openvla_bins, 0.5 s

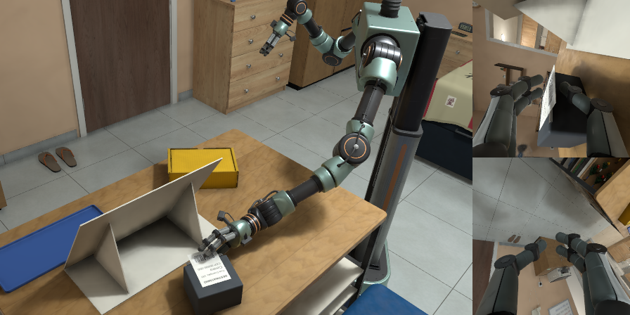R 124 -471 2012, -58 77 26, -1 31 -95, 13, tips 0 -16 145, 12 15 147, -12 15 147. L -81 255 1192, -73 40 -56, -14 71 69, 25, tips 0 22 145, 12 -20 146, -12 -20 146. Base. Camera 955, 7 -83 -56

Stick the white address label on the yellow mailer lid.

128 128 128 128 128 128 27 128 128 128 128 128 128 128 128 128 128 128 128 128 128 128 17 128 123 128 128 131 128 128 131 128 128 128 128
